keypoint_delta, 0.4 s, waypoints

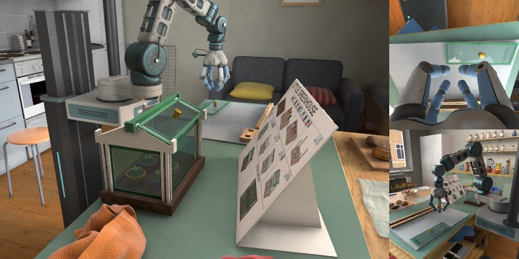R 91 296 1357, 0 100 0, 93 0 38, 33, tips 0 -26 157, 27 0 157, 0 26 158, -26 0 157. Base. Camera 1234, 0 35 94, 100 -1 0

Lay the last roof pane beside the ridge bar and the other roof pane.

R510564601502500503503499502t500500500i500500500m500500500r500500500 B500500500
